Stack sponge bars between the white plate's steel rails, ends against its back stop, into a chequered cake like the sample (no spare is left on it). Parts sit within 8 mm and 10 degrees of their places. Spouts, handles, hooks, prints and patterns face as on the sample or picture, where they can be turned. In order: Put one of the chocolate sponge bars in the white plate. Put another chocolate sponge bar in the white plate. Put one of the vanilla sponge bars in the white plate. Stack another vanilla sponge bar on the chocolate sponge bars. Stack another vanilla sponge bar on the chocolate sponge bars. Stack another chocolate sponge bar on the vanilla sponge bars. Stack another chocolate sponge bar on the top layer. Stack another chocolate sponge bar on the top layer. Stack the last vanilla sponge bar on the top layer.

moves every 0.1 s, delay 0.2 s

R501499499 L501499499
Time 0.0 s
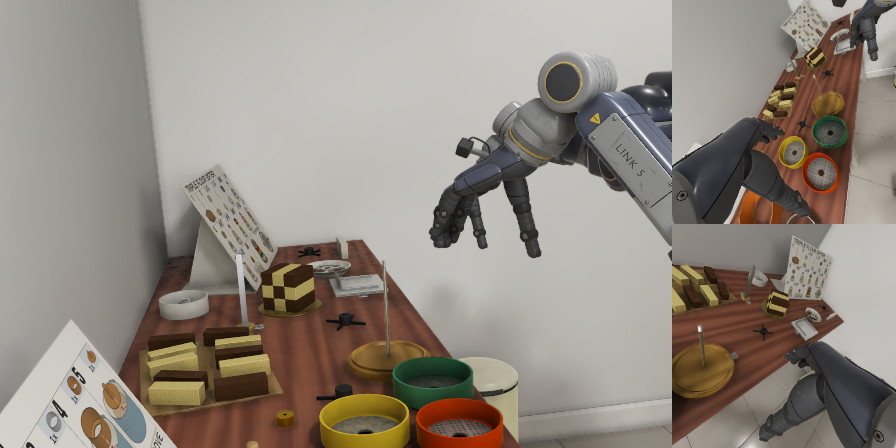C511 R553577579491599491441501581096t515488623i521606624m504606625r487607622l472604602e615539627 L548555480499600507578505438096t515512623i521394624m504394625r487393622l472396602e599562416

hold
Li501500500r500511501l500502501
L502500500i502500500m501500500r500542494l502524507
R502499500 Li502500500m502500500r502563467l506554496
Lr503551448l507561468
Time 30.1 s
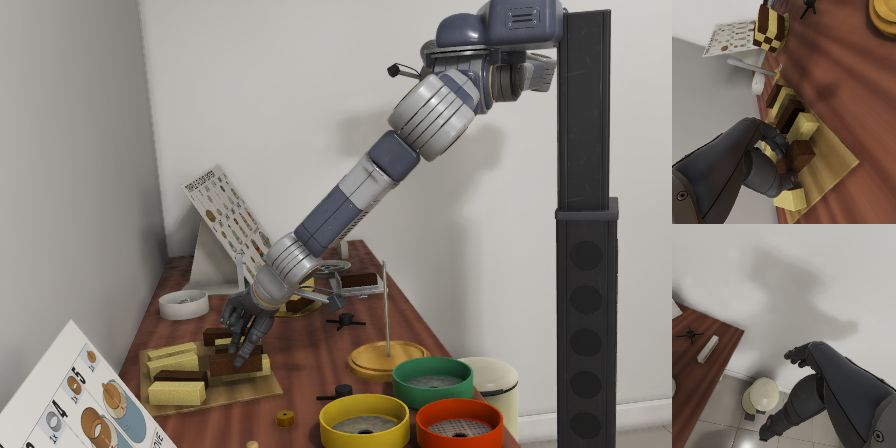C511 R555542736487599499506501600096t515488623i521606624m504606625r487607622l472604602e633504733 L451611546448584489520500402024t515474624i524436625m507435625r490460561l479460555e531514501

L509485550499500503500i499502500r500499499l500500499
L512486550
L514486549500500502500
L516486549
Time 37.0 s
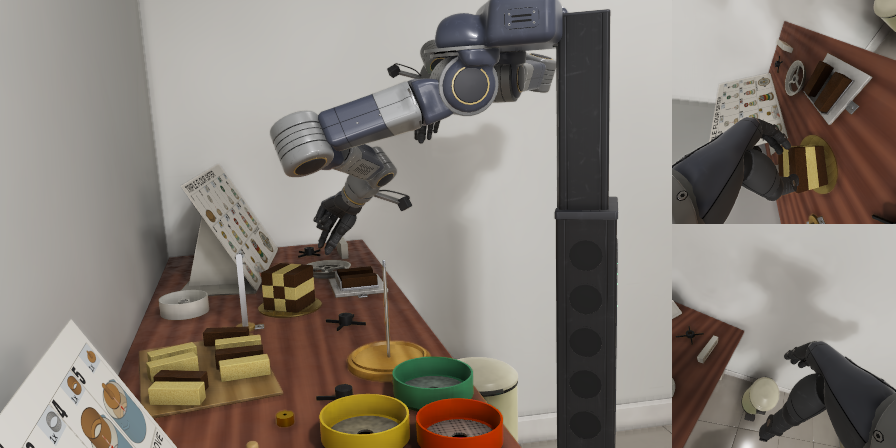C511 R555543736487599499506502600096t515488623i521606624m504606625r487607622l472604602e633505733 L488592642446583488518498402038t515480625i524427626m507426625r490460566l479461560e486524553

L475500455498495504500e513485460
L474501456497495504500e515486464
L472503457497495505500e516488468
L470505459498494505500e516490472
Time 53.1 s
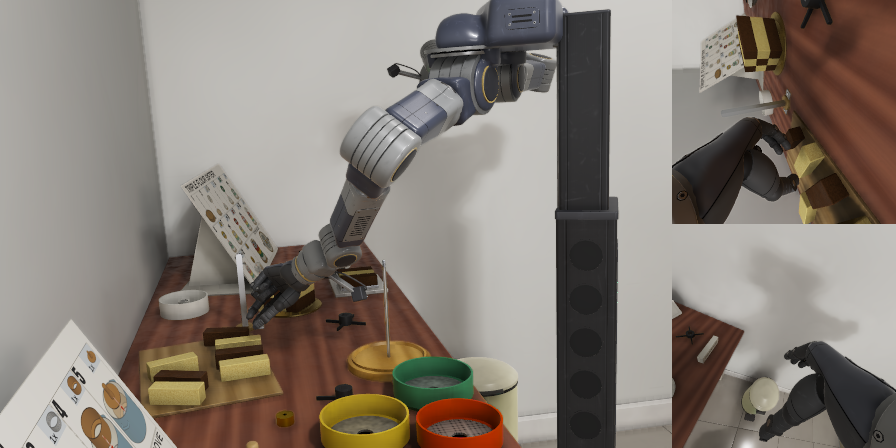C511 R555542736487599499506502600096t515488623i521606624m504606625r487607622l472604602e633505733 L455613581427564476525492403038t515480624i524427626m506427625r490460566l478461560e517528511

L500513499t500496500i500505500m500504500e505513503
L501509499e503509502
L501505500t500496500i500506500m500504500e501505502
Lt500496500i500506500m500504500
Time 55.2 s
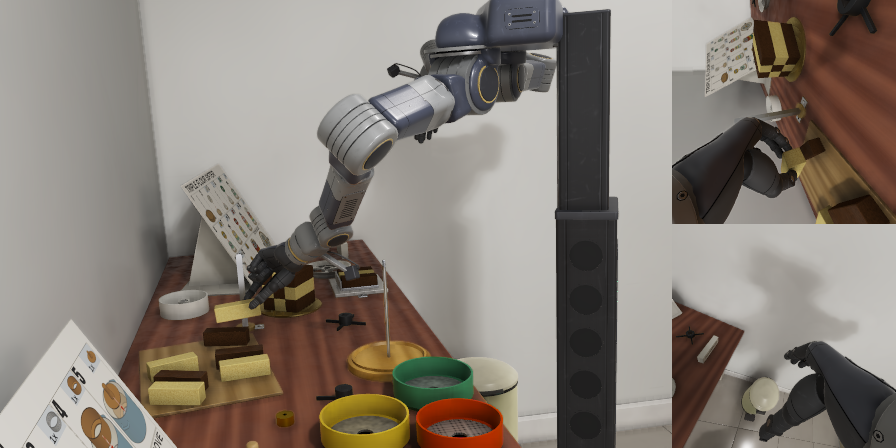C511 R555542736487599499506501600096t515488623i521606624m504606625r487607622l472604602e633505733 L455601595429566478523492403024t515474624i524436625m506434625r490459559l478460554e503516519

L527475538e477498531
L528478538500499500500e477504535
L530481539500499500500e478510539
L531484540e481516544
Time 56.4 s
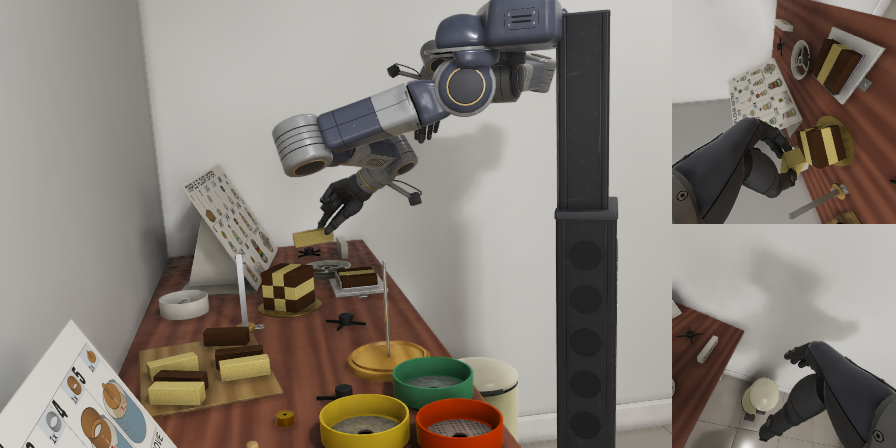C511 R555542736487599499506502600096t515488623i521606624m504606625r487607622l472604602e633505733 L494582649430567476526492404023t515473624i524436625m506435625r490459559l478460554e487532581

L530520537500502503500e524515547
L527526534500502502500e525515540
L524529531500502502500
L519528524500503501500
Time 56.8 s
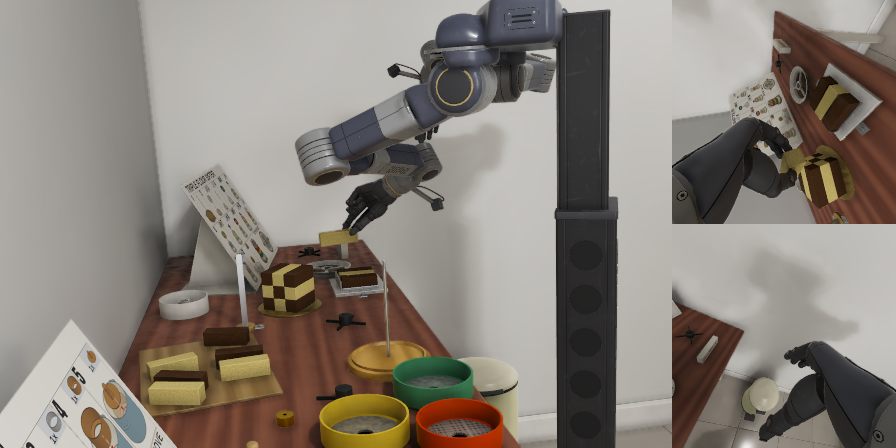C511 R555542736487599499506502600096t515488623i521606624m504606625r487607622l472604602e633505733 L506588664428565475526492404023t515473624i524436625m506435625r490459559l478460554e494537599

L514525517
L509519510501502500500
L505512505
L502506501
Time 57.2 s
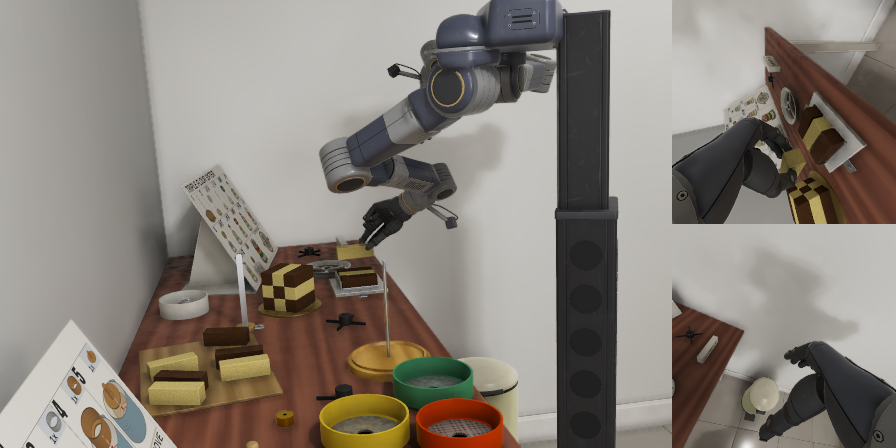C511 R555542736487599499506502600096t515488623i521606624m504606625r487607622l472604602e632505734 L514601676426563477523492403023t515473624i524436625m506435625r490458559l478460554e504543610

hold
hold
hold
L501499499
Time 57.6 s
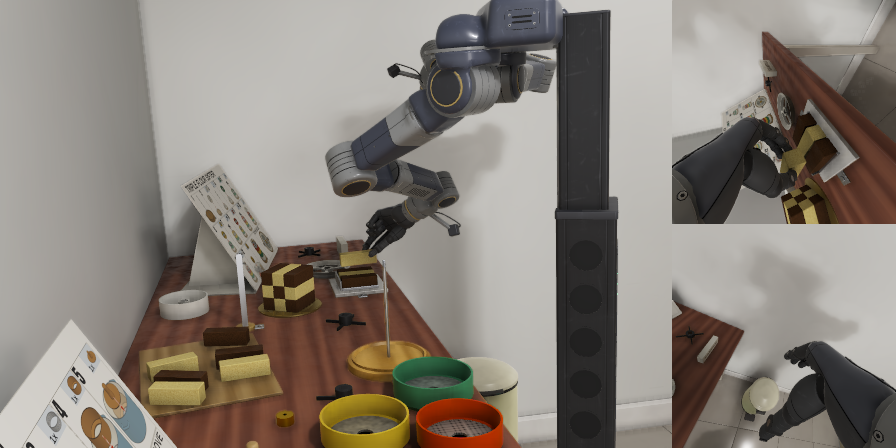C511 R555542736487599499506502600096t515488623i521606624m504606625r487607622l472604602e632505734 L515605678426563478522492403023t515473624i524436625m506435625r490458559l478460554e506545611

hold
L501503499
L500509498502500502500
L500513498e505504502
L501513498501500501500e505503503
L501510499i500503500
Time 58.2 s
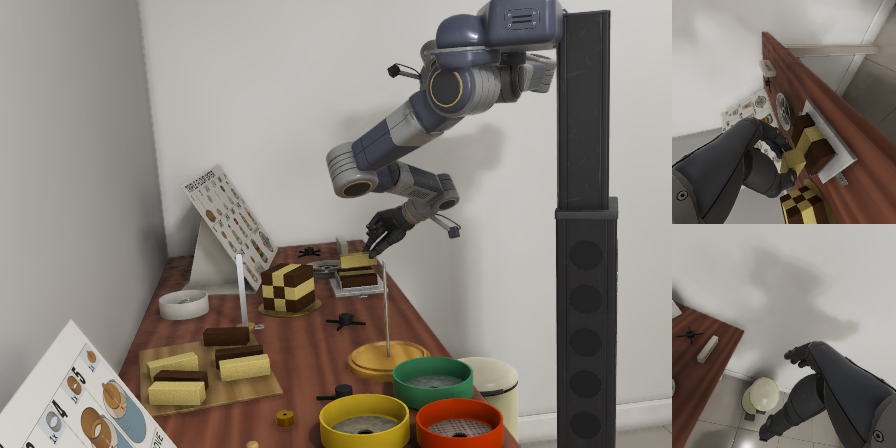C511 R555542736487599499506502600096t515488623i521606624m504606625r487607622l472604602e633505733 L515606678425563479522494403023t515473624i524436625m506435625r490459559l478460554e506546611

L501507499
L500504499
hold
hold
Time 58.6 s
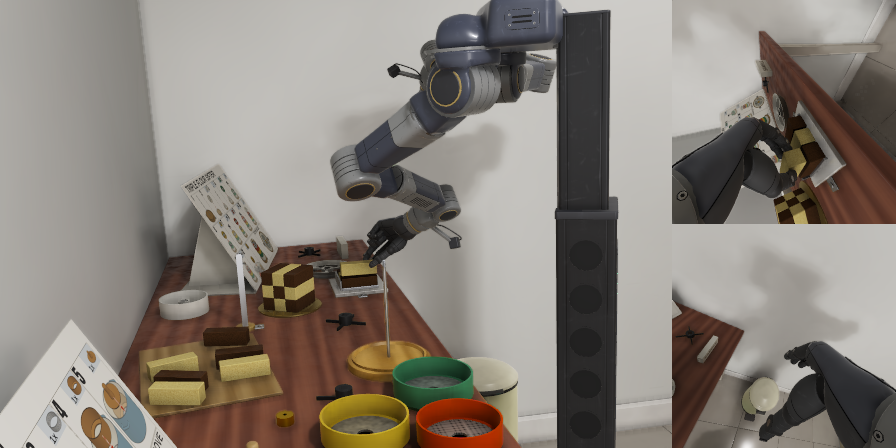C511 R555542736487599499506502600096t515488623i521606624m504606625r487607622l472604602e632505733 L515611678424562479523495403023t515473624i524436626m506435625r490459559l478460554e508547611

hold
hold
hold
L501499498t501494499i499504499m500502500
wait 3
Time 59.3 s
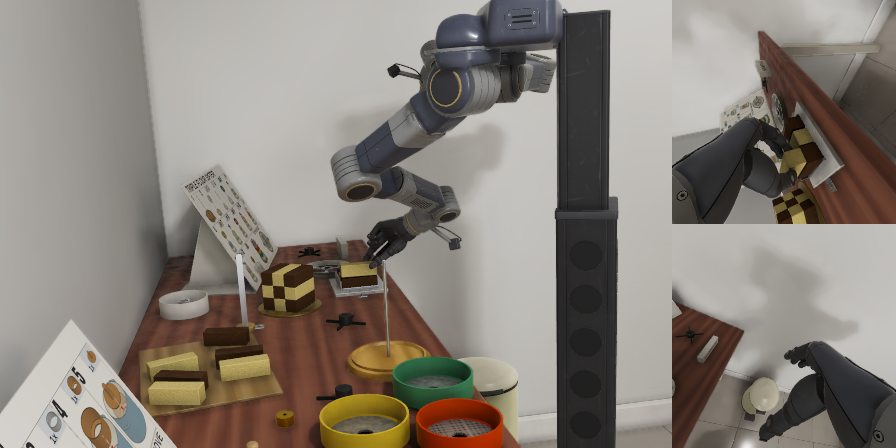C511 R555542736487599499506502600096t515488623i521606624m504606625r487607622l472604602e632505733 L515612678425562479522495403023t515473624i524436626m506435625r490459559l478460554e508548611

L501500498t500497499i500502499m500501499
L501501498t500501500i501500500m500500499
Lt500502500i500498500m500498500
L500498499t500503500i500497500m500497500
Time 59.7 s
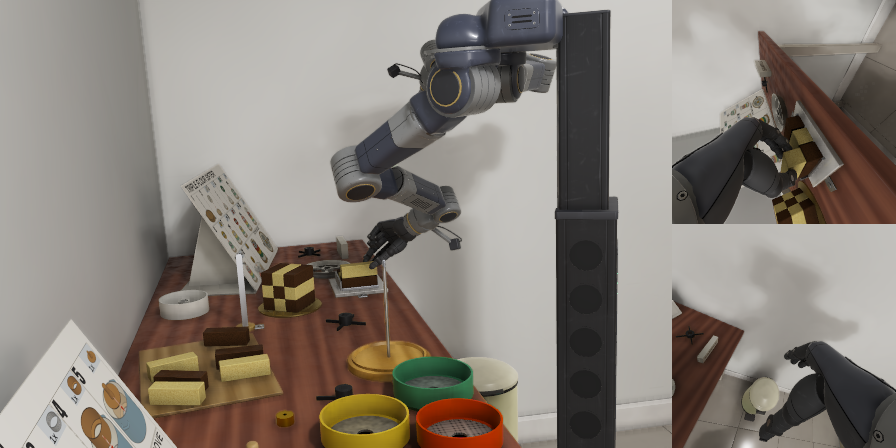C511 R555542736487599499506502600096t515488623i521606624m504606625r487607622l472604602e632505733 L515612677425562479522495403024t515474624i524436626m506435625r490459559l478460554e508548611

L500492499t500503500i499496500m500496501
L499484498t500507500i499490500m500492500r500500502l500500501
L494477495t500505500r500502503l500500502
L488473489i500494499r500502503
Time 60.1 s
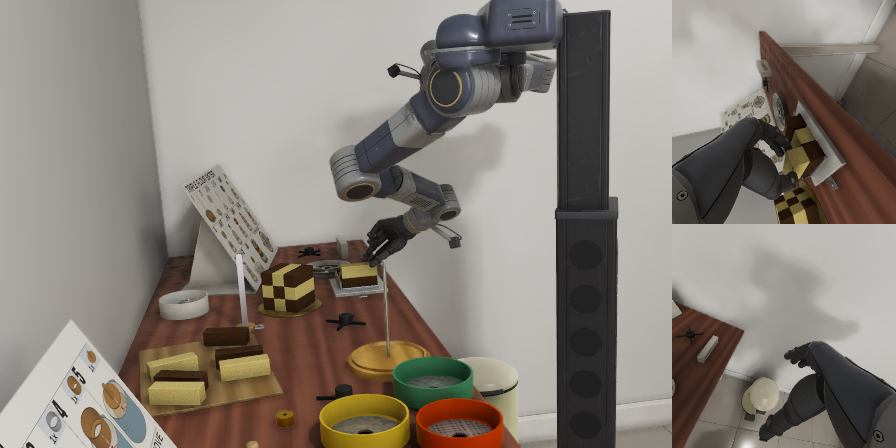C511 R555542736487599499506502600096t515488623i521606624m504606625r487607622l472604602e632505733 L515609677425562479522495403033t515478624i524430626m506430625r490459559l478460554e507547611

L479470479501499499500i500499499r500502503l500500502e474483478
L472469470501499498500t500503500i500498499m500497500r500500502e469480468
L470472464501498498500i500498500r500500502l500500502e470482460
L470476461501497498500r500500502e475483457
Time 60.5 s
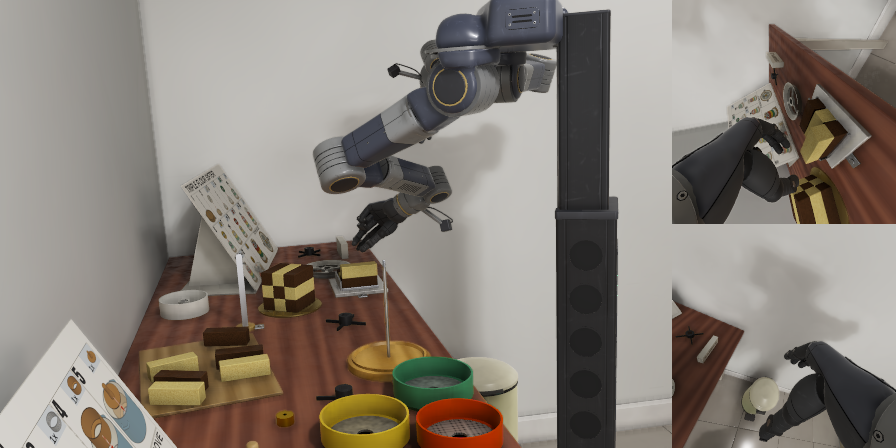C511 R555542736487599499506502600096t515488623i521606624m504606625r487607622l472604602e632505733 L506596669426564480523496403042t515481624i524424625m506425625r490461563l478460556e496540601

L470480459500497498500r500500502l500500502e479483454
L470483458500497499500r500499502l501501502e483483451
L470486457501496499500e487482449
L471489456501496499500e491480446
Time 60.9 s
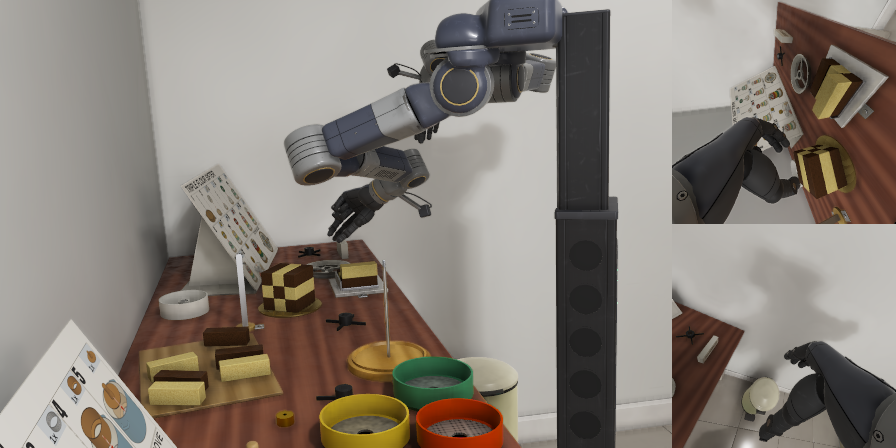C511 R555542736487599499506502600096t515488623i521606624m504606625r487607622l472604602e633505733 L493587651429566478527496404046t515483624i524423625m506423625r490460566l478460559e486532580

L471492455501496499500e497479446
L470494455501496499500e502477446
L470497455500496500500e507479447
L470500455500495500500e511479449
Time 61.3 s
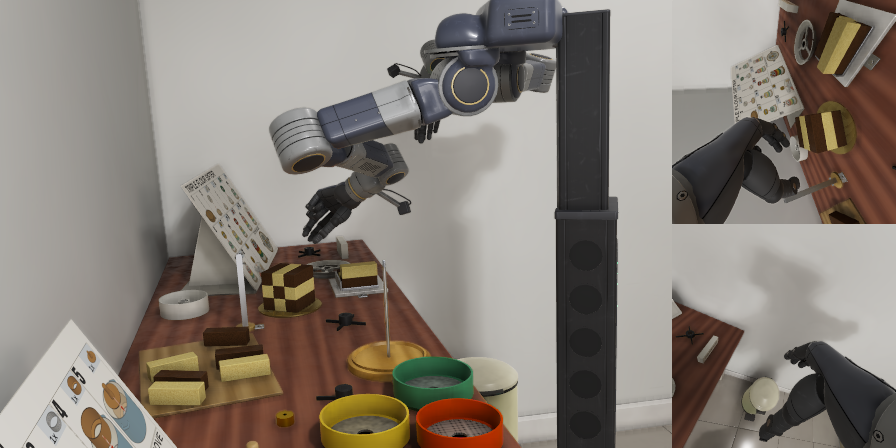C511 R555542736487599499506502600096t515488623i521606624m504606625r487607622l472604602e633505733 L480583631431568475532497405046t515484624i524423625m506423625r490460566l479461559e485523555

L470502455501495500500e515478452
L470504455501496500500
L470507456500496501500
L469510456500496501500e521488467
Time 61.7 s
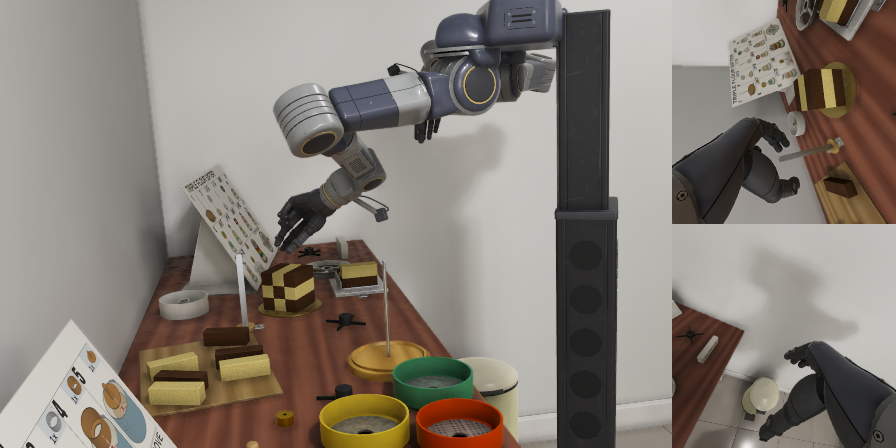C511 R555542736487599499506502600096t515488623i521606624m504606625r487607622l472604602e633505733 L466584611433568471538498408046t515484624i524423625m506423625r490460566l479461559e492514533

L469512457501496501500e520490473
L469513458501497501500
L470516460500497501500
L469519460500497501500
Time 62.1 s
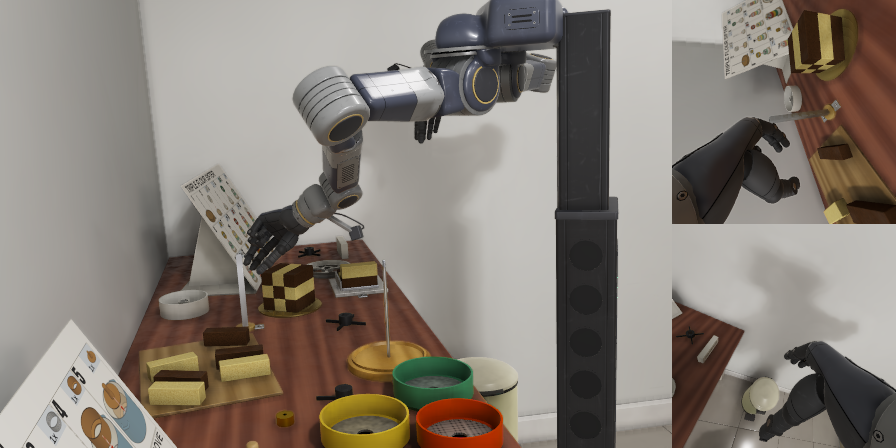C511 R555542736487599499506502600096t515488623i521606624m504606625r487607622l472604602e633505733 L452590592434568468543499410046t515484624i524423625m506423625r490460566l479461559e502510520

L469521462500498502500e514509487
L469522463500498502500e511514492
L469523465
L469524468500499502500
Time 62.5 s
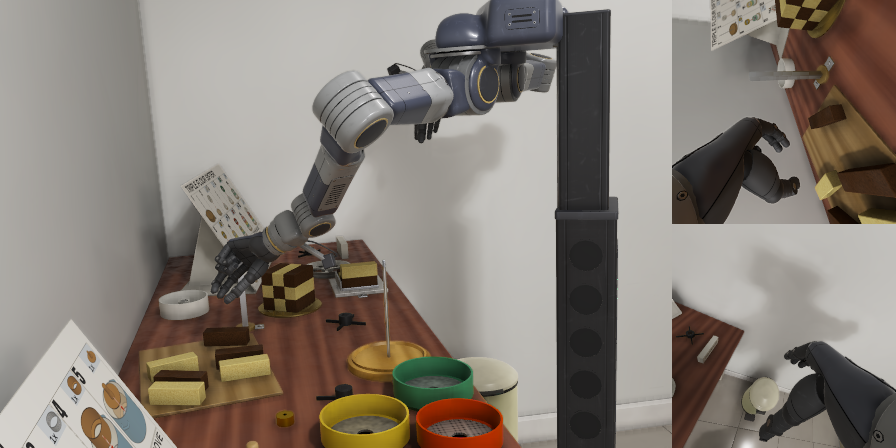C511 R555542736487599499506501600096t515488623i521606624m504606625r487607622l472604602e633505733 L438599575434566465547500412046t515484624i524423625m506423625r490460566l479461559e508514514

L473521473
L479518480
L485512487500501501500
L491508492
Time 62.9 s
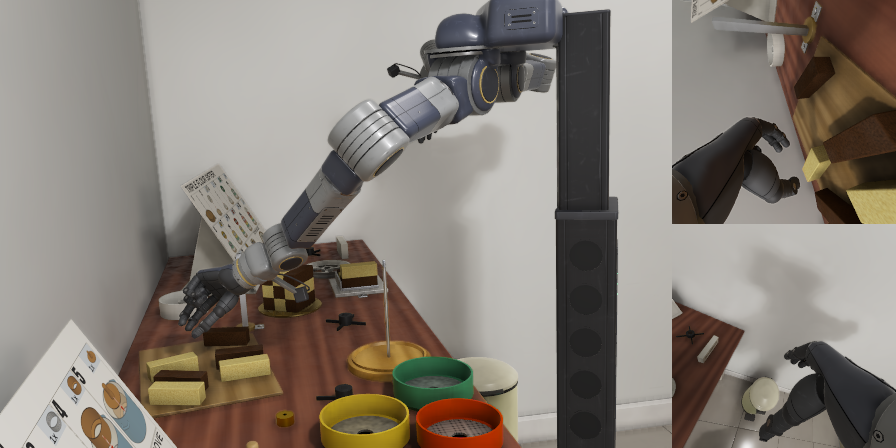C511 R555542736487599499506502600096t515488623i521606624m504606625r487607622l472604602e633505733 L426609563433565464548500412046t515484624i524423625m506423625r490460566l479461559e513525513

L496503496
hold
hold
hold
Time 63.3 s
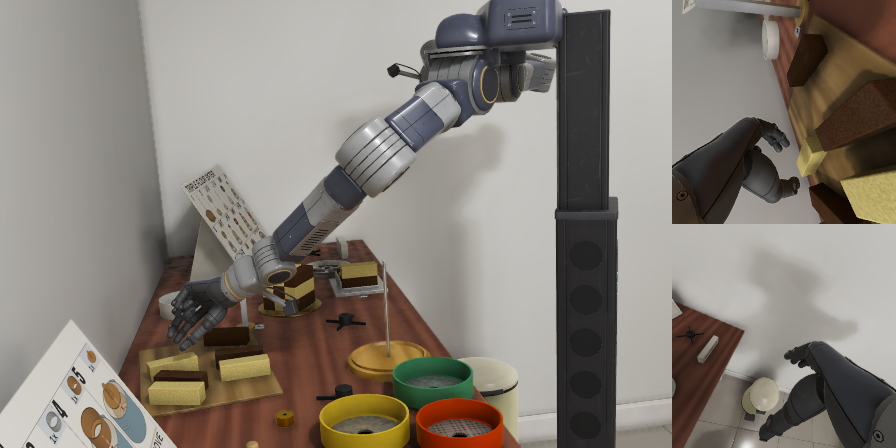C511 R555542736487599499506502600096t515488623i521606624m504606625r487607622l472604602e633505733 L423611560432564464547500412046t515484624i524423625m506423625r490460566l479461559e514529513

hold
hold
L501500501
hold
hold
L501499500
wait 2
L497502498499500500500
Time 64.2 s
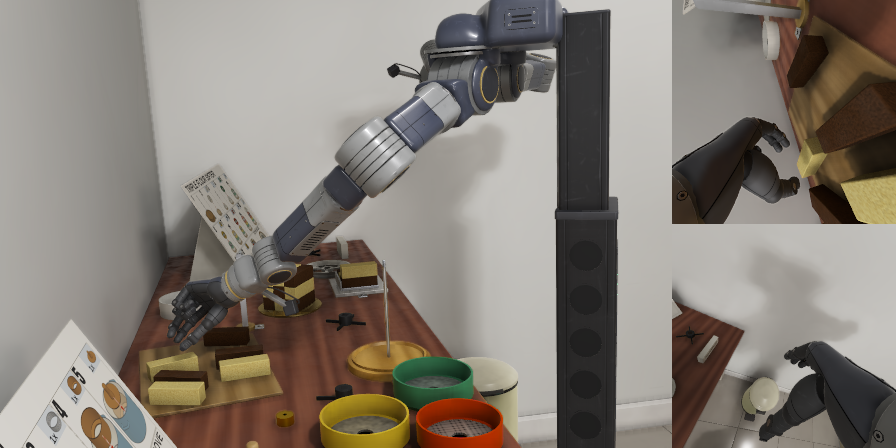C511 R555542736487599499506502600096t515488623i521606624m504606625r487607622l472604602e633505733 L423611561432564464547501412046t515484624i524423625m506423625r490460566l479461559e514529513

L493506497
L493512498
L496516498t500496500i500504500m500504500
L499515498t500495500i500505500m500505500
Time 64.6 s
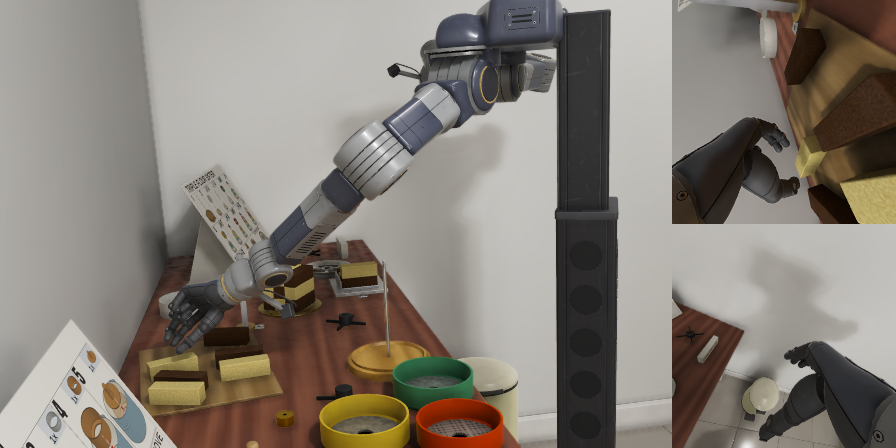C511 R555542736487599499506502600096t515488623i521606624m504606625r487607622l472604602e633505733 L421613560432564464547500412046t515484624i524423625m506423625r490460566l479461559e513530514

L501513499i500505500e504514505
L501509499t500496500i500505500m500505500
L501505500t500496500i500504500m500504500
Li500504500m500505500
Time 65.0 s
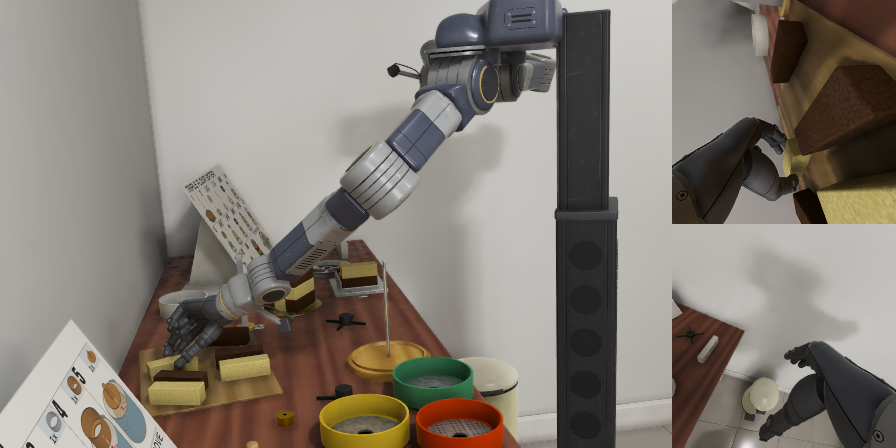C511 R555542736487599499506501600096t515488623i521606624m504606625r487607622l472604602e633505733 L420620560432564464547500412036t515479624i524428625m506428625r490460566l479461559e516539517

Lt500496500i500505500m500505500
Lt500496500m500505500
Lt500501500i500505500m500502500
Lt500497499i500501499r500500499
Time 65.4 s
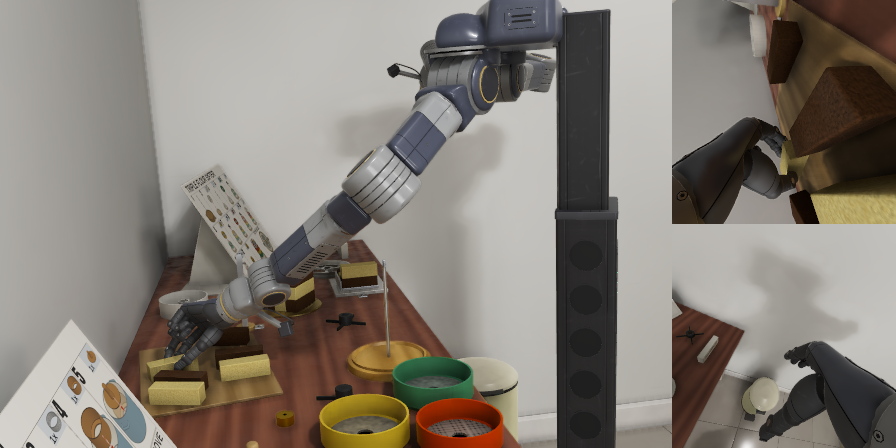C511 R555542736487599499506502600096t515488623i521606624m504606625r487607622l472604602e633505733 L420621560432564464547500412027t515476624i524433625m506433625r490460566l479461559e516540517

Lt501494499m500501499r500500497l500500498
Lt501492499i500501500m500502499
Lt500494499r500500497l500500497
Lt500496499m500503499r500500497
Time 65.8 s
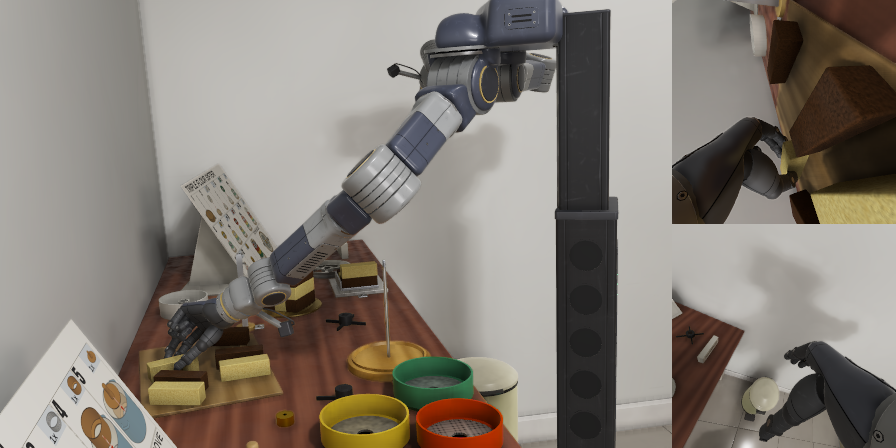C511 R555542736487599499506502600096t515488623i521606624m504606625r487607622l472604602e633505733 L420621560432564464547500412026t515475624i524433625m507434625r490460565l479461558e516540517

L502492500i499503499l500500498
L505484502500501500500r500499498l500499498
L511476507
L518471513500501500500
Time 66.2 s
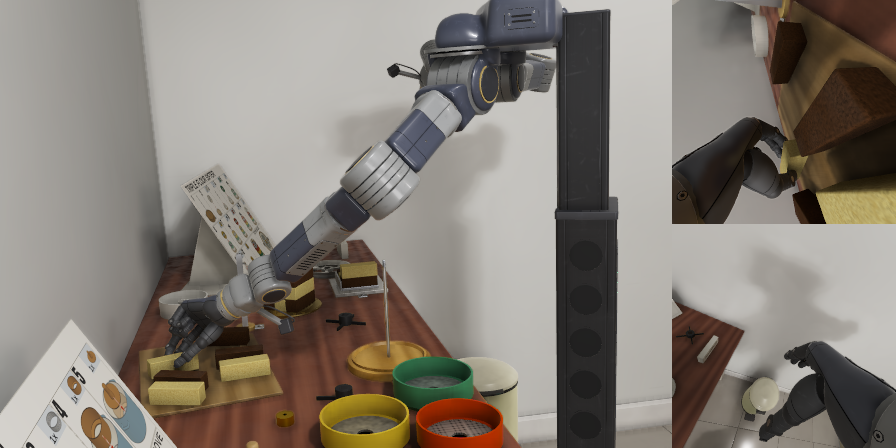C511 R555542736487599499506502600096t515488623i521606624m504606625r487607622l472604602e633505733 L421618560432564464547500412025t515474624i524434625m507434625r490460561l478460556e515538517

L526470521500502500500
L531471528e489466498
L533473532500502499500e486470504
L533477535e487478506
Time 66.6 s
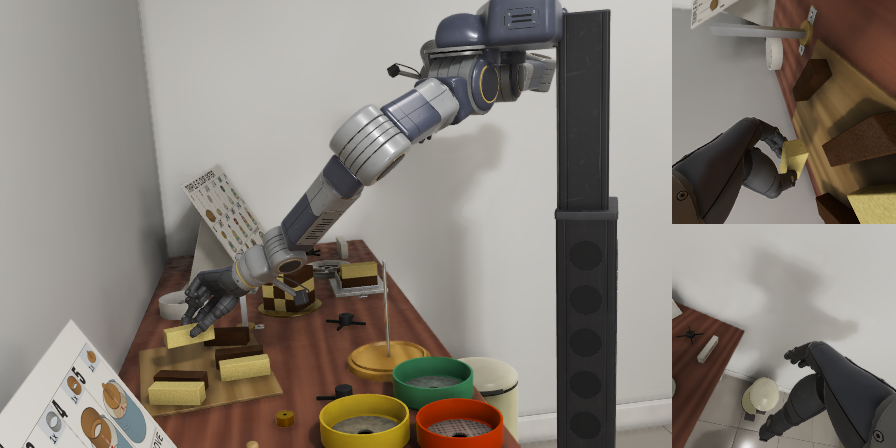C511 R555542736487599499506501600096t515488623i521606624m504606625r487607622l472604602e633505733 L431605569431564466544500410024t515474624i523435625m507435625r490459560l478460554e511521513

L533480537500502500500e486487510
L533482538e485493512
L532483538500502500500e485500515
L532484539500502500500e483504519
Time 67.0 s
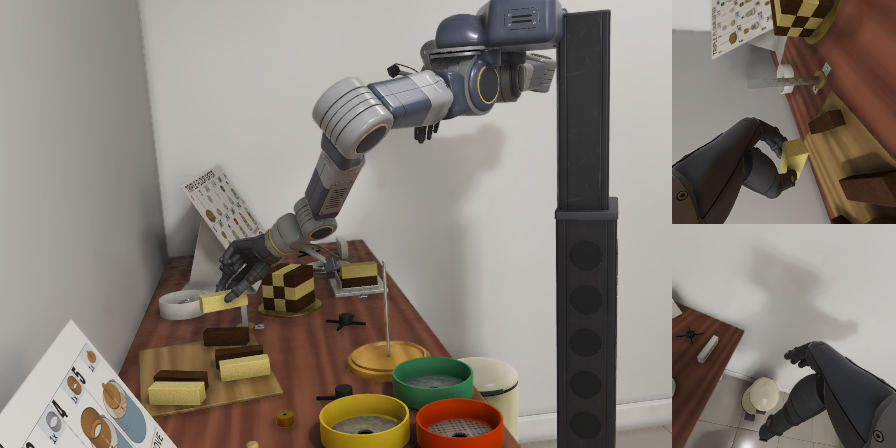C511 R555542736487599499506502600096t515488623i521606624m504606625r487607622l472604602e633505733 L444596584431565468542500409024t515473624i523435625m507435625r490459560l478460554e507514515

L532486541500503500500e481508524
L531488541500503500500e480511528
L531490541500503500500e481516531
L531491542500503501500e481519536
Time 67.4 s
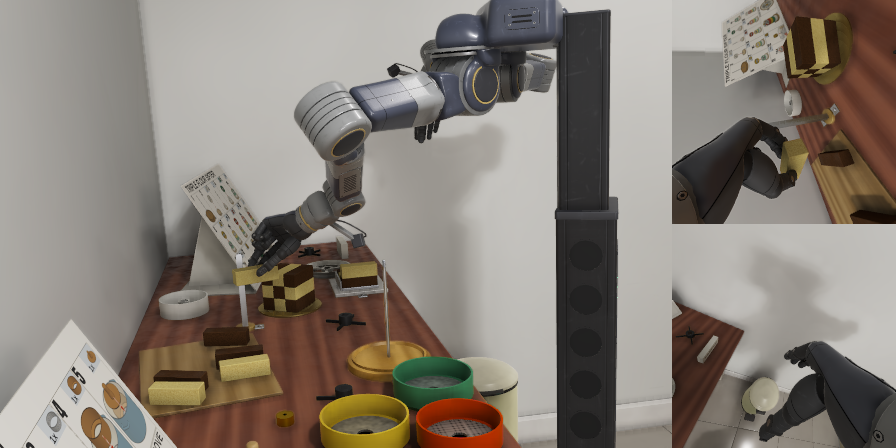C511 R555542736487599499506501600096t515488623i521606624m504606625r487607622l472604602e633505733 L460589604430565471538499408024t515473624i523435625m507435625r490459560l478460554e497517526

L531492543500503501500e482521541
L530493543500503500500e485522544
L529495543500503500500e488521546
L529496543500504500500e492520549
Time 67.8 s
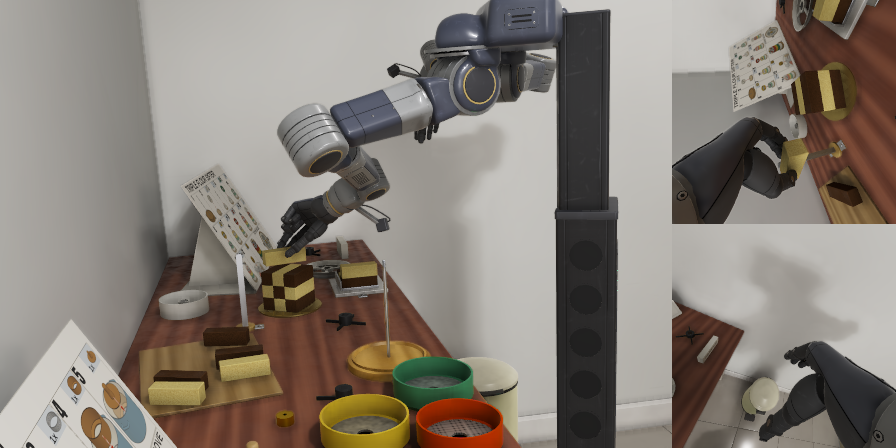C511 R555542736487599499506502600096t515488623i521606624m504606625r487607622l472604602e633505733 L473586624428564474534499406024t515473624i523435625m507435625r490459560l478460554e489526544

L529498544501504500500e496519550
L528500544501504500500e500517551
L527501544500504500500
L527503544500505500500
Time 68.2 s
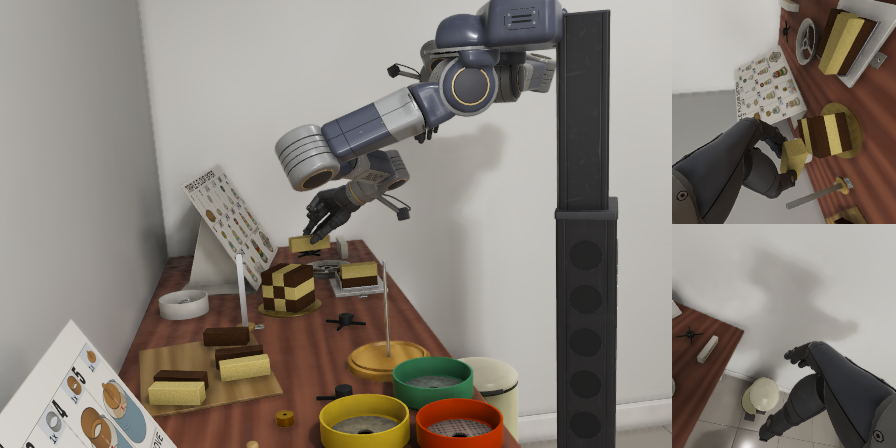C511 R555542736487599499506502600096t515488623i521606624m504606625r487607622l472604602e633505733 L485585644427565478528500404024t515473624i523435625m507435625r490459560l478460554e487534566

L526506544501505500500e510511547
L525509544501505500500t499496500i500502500r499499499e513508546
L524512544501505500500e516508542
L522515544501505500500e518508539
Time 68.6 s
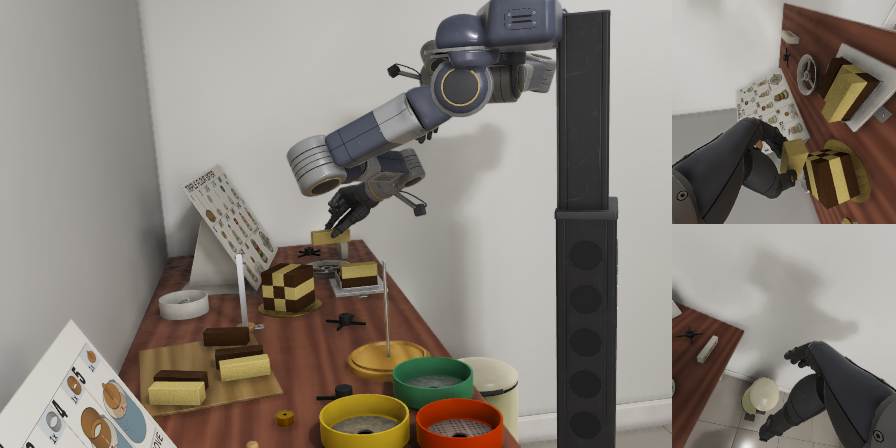C511 R555542736487599499506502600096t515488623i521606624m504606625r487607622l472604602e633505733 L496588665426565483522499402024t515473624i523435625m507435625r490459560l478460554e491540588

L520519542500505500500e520508536
L518523539500505500500t500495499i500503499m500503500e521507532
L513524532501504501500e520507525
L508522523e517506518
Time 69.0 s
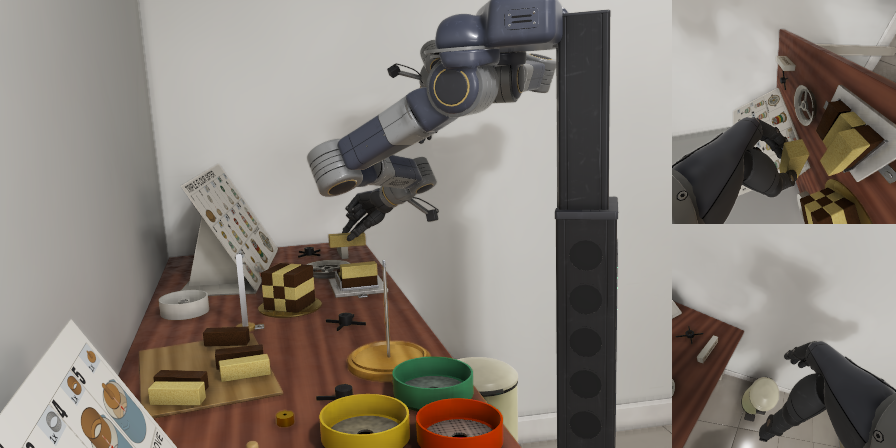C511 R555542736487599499506502600096t515488623i521606624m504606625r487607622l472604602e633505733 L504595682425565487516498401023t514473624i524435625m507435625r490458560l478459554e498543601

L505517514501502500500
L502511508
L501505503
hold
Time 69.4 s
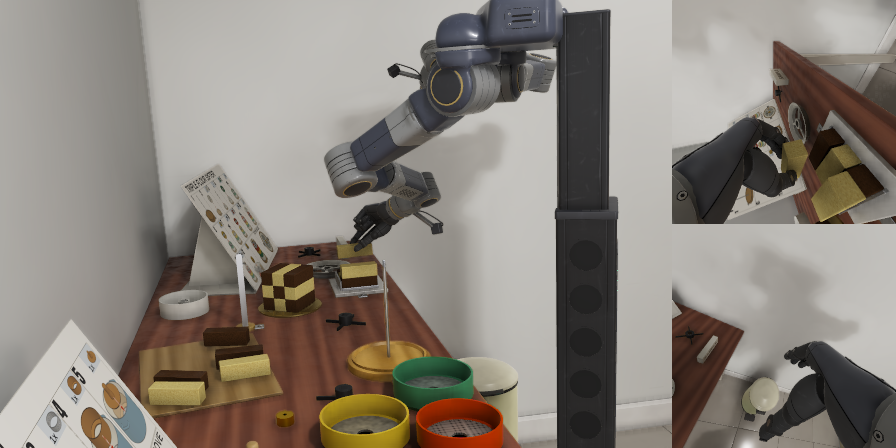C511 R555542736487599499506502600096t515488623i521606624m504606625r487607622l472604602e632504734 L508605692424564490513499401023t514473624i524436625m507435625r490458560l478459554e506546611

hold
hold
hold
L500499498
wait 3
L499506498502499502500t501495499m499503499
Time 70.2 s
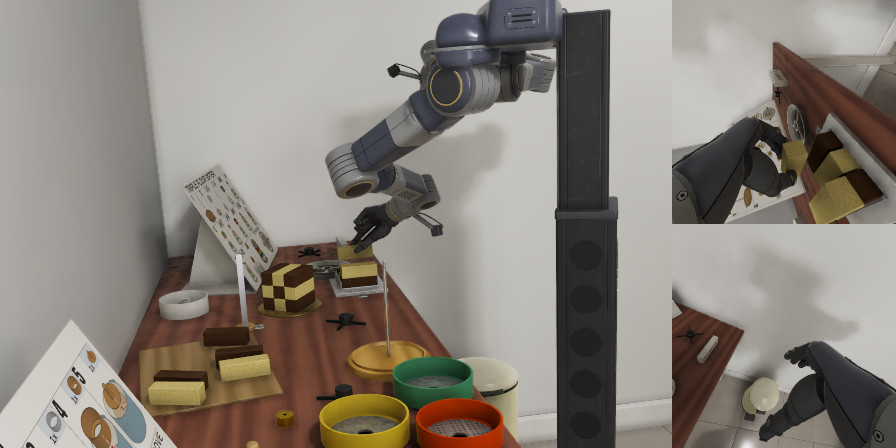C511 R555542736487599499506502600096t515488623i521606624m504606625r487607622l472604602e633505733 L508605692424564490513499401023t514473624i524436625m507435625r490458560l478459554e506546610

L499513498504499504500
L500514499
L500512499501500501500
L500508499
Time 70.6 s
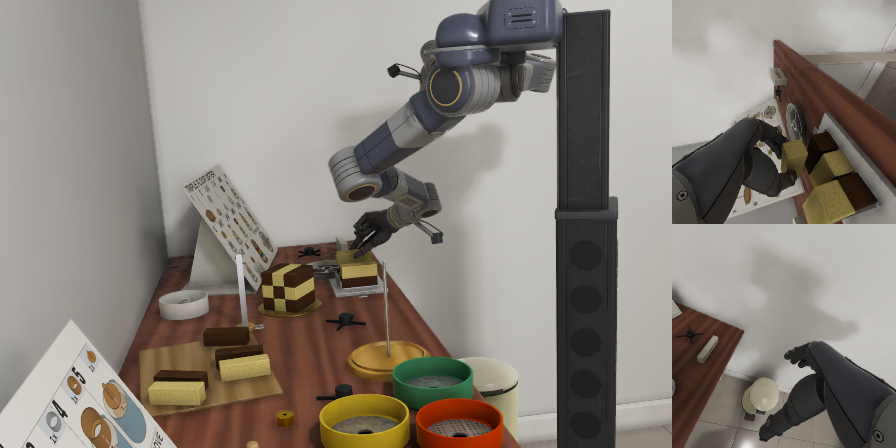C511 R555542736487599499506502600096t515488623i521606624m504606625r487607622l472604602e633505733 L507610692422562491514503401022t515473624i524436625m506436625r490458560l478459554e508548611

L501505499
L501503499
hold
hold
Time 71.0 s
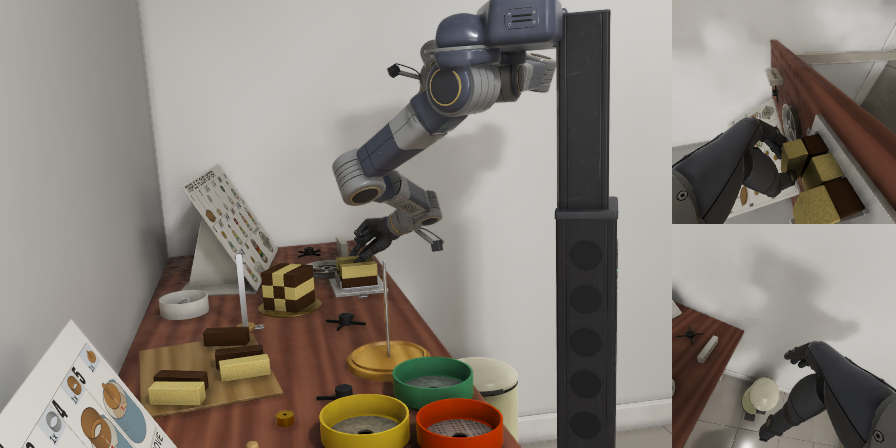C511 R555542736487599499506502600096t515488623i521606624m504606625r487607622l472604602e633504733 L507612692422562491514503401022t515473624i524436625m506436625r490458560l478459554e510550611

L500500498t501496499i500502500m500502499
Lt500499500i500501500m500501500
Lt500501500i500499500m500499500
L501499499t500502500i500498500m500498500
L501492499t500503500i500496500m500496500
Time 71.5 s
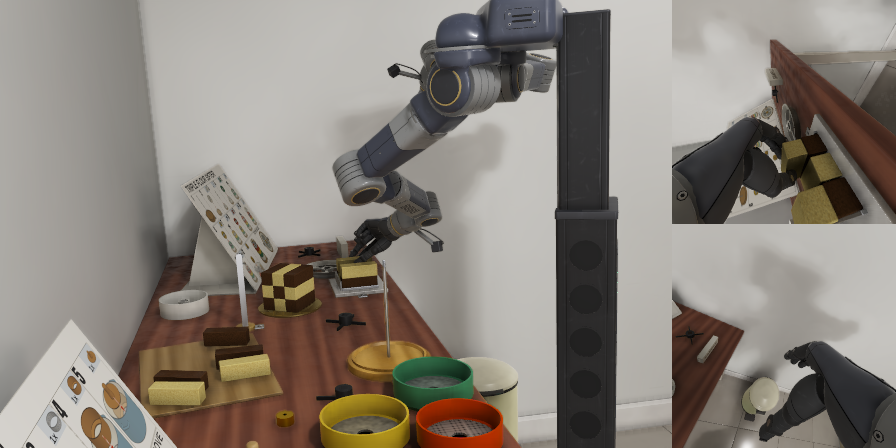C511 R555542736487599499506502600096t515488623i521606624m504606625r487607622l472604602e633504733 L507613692422562492513503401023t515473624i524436625m506435626r490458560l478459554e510550611

L499484498t500504500i500495500m500496500e493492501
L492478493t500506500i500492500m500492500r500500502l500500502
L485476486500500499500r500500503
L476475476500500497500
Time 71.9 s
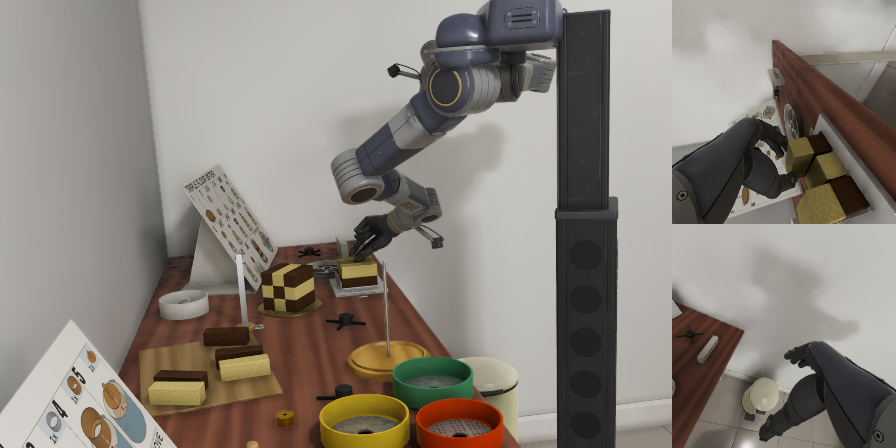C511 R555542736487599499506502600096t515488623i521606624m504606625r487607622l472604602e633505733 L506608692422562492513504401031t514477624i524431625m506431626r490458560l478459554e506547609

L468475467500500497500t501502500i500498500m500498500r500500502l500500502e469486460
L466478462500501497500t501503500i500497500m500497500r500500502e470484454
L467481460500501497500e474483451
L468483458500501497500t500502500r500500502l501500501e479482448
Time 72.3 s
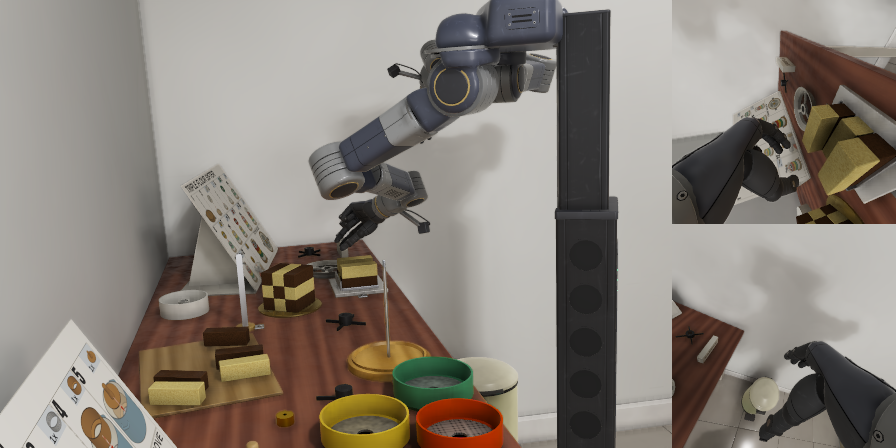C511 R555542736487599499506502600096t515488623i521606624m504606625r487607622l472604602e632505733 L497599683424564492513503401041t515481624i524425625m506425626r490458563l478460557e497543598

L469486456500502497500r500501501e484480445
L471489454499502498500r500501501l501501501e489479444
L472491453499503498500r500501501e494476442
L473493452500503498500e500475442
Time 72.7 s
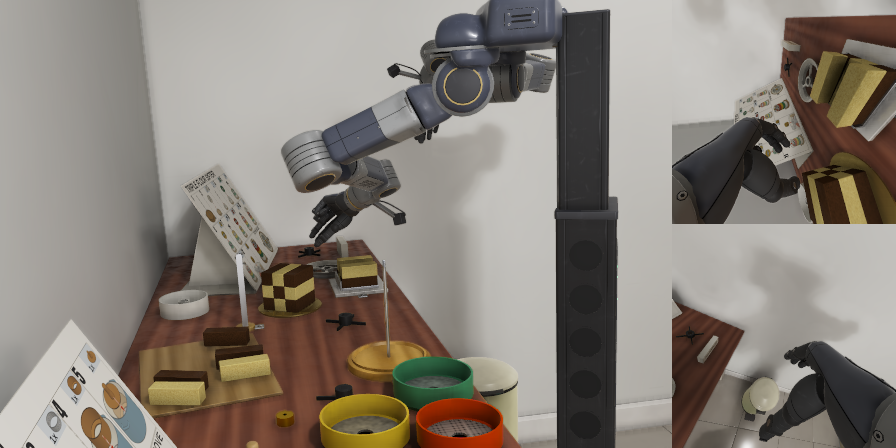C511 R555542736487599499506502600096t515488623i521606624m504606625r487607622l472604602e633505733 L481591662427568495510503401046t515483624i524423625m506423626r490459565l478460558e486533567

L474496451500503499500l500501501e507477443
L475500450499504499500e513477444
L477503449499504499500e518478448
L479507449499504500500e522483453
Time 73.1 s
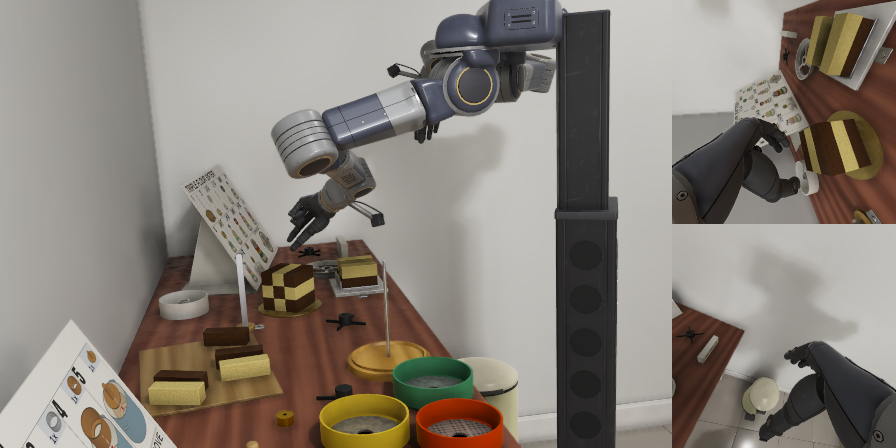C511 R555542736487599499506502600096t515488623i521606624m504606625r487607622l472604602e633505733 L470589643428570498505502400046t515484624i524423625m506423626r490460566l479461559e487525548

L480511450500505500500e527490456
L481515451500505500500
L482519452499505500500
L483525454499504500500
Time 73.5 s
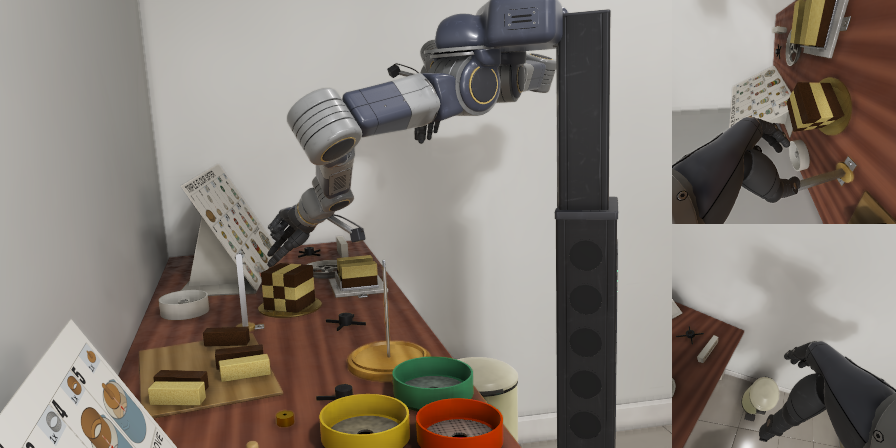C511 R555542736487599499506502600096t515488623i521606624m504606625r487607622l472604602e633505733 L460593618429570503497501400046t515484624i524423625m506423626r490460566l478461560e501518521

L484528458500503501500
L487526467500502501500
L489522476500501500500
L492517485
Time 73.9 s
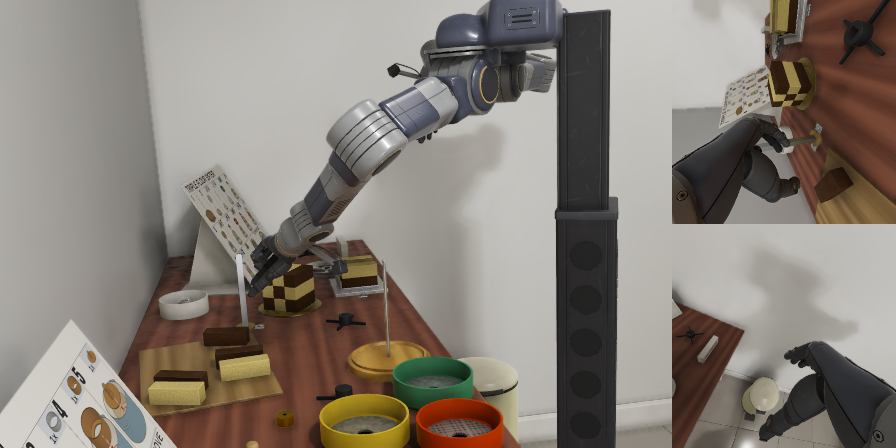C511 R555542736487599499506502600096t515488623i521606624m504606625r487607622l472604602e633505733 L453603601428569506492500400046t515484624i524423625m506423626r490460566l478461560e513525512

L495511492
L498505496
hold
hold
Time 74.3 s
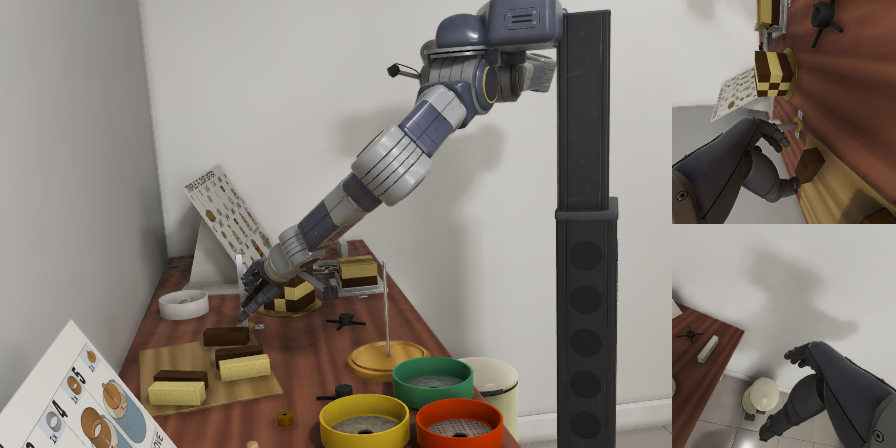C511 R555542736487599499506502600096t515488623i521606624m504606625r487607622l472604602e633505733 L449611593428570507491500400046t515484624i524423625m506423626r490460566l478461560e520532511

hold
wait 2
L500500501
hold
hold
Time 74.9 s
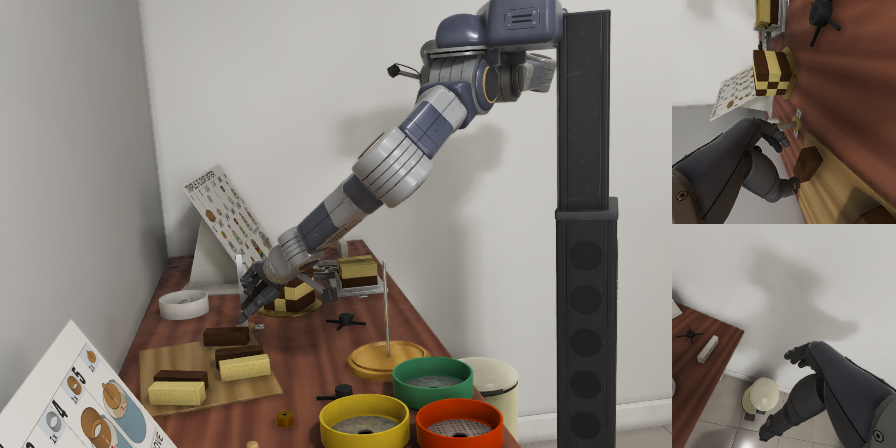C511 R555542736487599499506502600096t515488623i521606624m504606625r487607622l472604602e633505733 L449611593428570507491500400046t515484624i524423625m506423626r490460566l478461560e520533511

hold
L497502500
L493506501
L494512501
L496517500t500496500i500504500m500505500
